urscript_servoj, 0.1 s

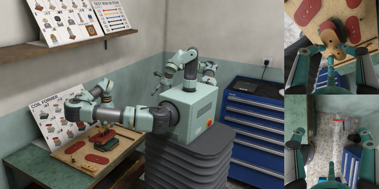R joints 100 72 -86 133 -141 114 -51, 430 -356 205, 39 -14 -91, -28 -96 2, 142, tips 0 -82 147, 71 41 147, -71 41 147. L joints 95 40 -89 116 -122 112 49, 438 163 156, 1 0 -100, 99 15 1, 36, tips 0 29 147, 20 -14 145, -20 -14 145. Torso joints 389. Camera -520 998 878, 59 -71 -39, -76 -65 1
servoj([1.7464, 1.2488, -1.5053, 2.3285, -2.4556, 1.9965, -0.8972]) # right
rq_move(0) # right
set_thumb([0.000, -0.082, 0.147]) # right
set_index([0.071, 0.041, 0.147]) # right
set_middle([-0.071, 0.041, 0.147]) # right
servoj([1.6592, 0.6933, -1.5502, 2.0315, -2.1310, 1.9625, 0.8493]) # left
rq_move(190) # left
set_thumb([0.000, 0.029, 0.147]) # left
set_index([0.020, -0.014, 0.145]) # left
set_middle([-0.020, -0.014, 0.145]) # left
set_torso([0.389])

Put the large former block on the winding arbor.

servoj([1.7461, 1.2481, -1.5055, 2.3271, -2.4555, 1.9962, -0.8976]) # right
servoj([1.5958, 0.6946, -1.5714, 2.0369, -2.1780, 1.9144, 0.8760]) # left
rq_move(216) # left
set_thumb([0.000, 0.023, 0.145]) # left
set_index([0.017, -0.010, 0.144]) # left
set_middle([-0.018, -0.010, 0.144]) # left
